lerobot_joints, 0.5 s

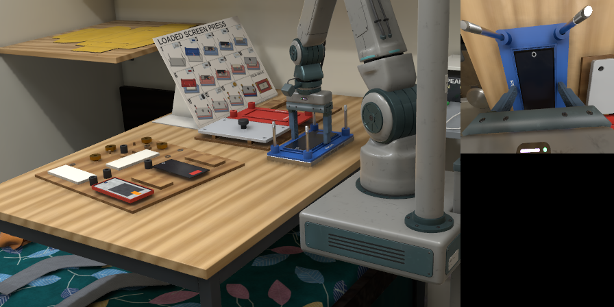R joints 26 19 -5 130 3 33 -124, 378 -190 879, -1 1 -100, 100 0 -1, 85. Torso joints 480. Base. Camera -539 1342 1461, 58 -75 -33, -80 -59 -7
{"j1.pos": 26.0, "j2.pos": 18.5, "j3.pos": -5.3, "j4.pos": 129.6, "j5.pos": 2.9, "j6.pos": 32.8, "j7.pos": -123.8, "grip.pos": 77, "t1.pos": 480.4, "forward.pos": 0.0, "left.pos": 0.0, "turn_left.pos": 0.0}

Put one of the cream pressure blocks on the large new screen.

{"j1.pos": 18.7, "j2.pos": 13.7, "j3.pos": -3.7, "j4.pos": 121.9, "j5.pos": 1.2, "j6.pos": 45.2, "j7.pos": -112.2, "grip.pos": 77, "t1.pos": 480.5, "forward.pos": 0.2, "left.pos": 0.0, "turn_left.pos": 0.0}
